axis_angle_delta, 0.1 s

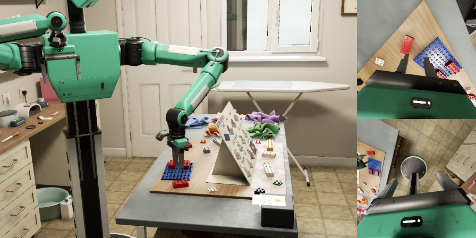R 404 -131 1347, 0 0 -100, 0 -100 0, 110. L 449 307 940, -1 0 -100, -100 -7 1, 42. Base. Camera 1979 -308 1604, -89 36 -27, 39 92 -3

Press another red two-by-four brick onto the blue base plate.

right position: 0.0 0.0 0.0; rotation: 0.90 -0.36 0.25 0.1
left position: 3.1 -0.7 -1.9; rotation: -0.03 -0.04 -1.00 10.5
base: 0.0 0.0 0.0
